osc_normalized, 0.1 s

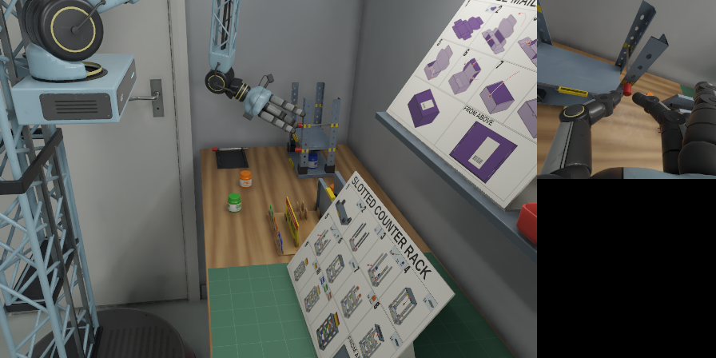R 649 316 1001, 84 -21 -51, -1 -93 36, 18, tips 0 -22 175, 30 114 166, 0 20 178, -30 112 167. Base. Camera 349 -1068 1509, 15 88 -45, 99 -15 3

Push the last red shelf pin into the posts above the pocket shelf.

[-0.013, 0.026, -0.015, 0.000, 0.000, 0.000, 0.75, 0.000, 0.000, 0.000, 0.000, 0.007, -0.007, 0.000, 0.000, 0.000, 0.000, 0.014, -0.013, 0.000, 0.000, 0.000]
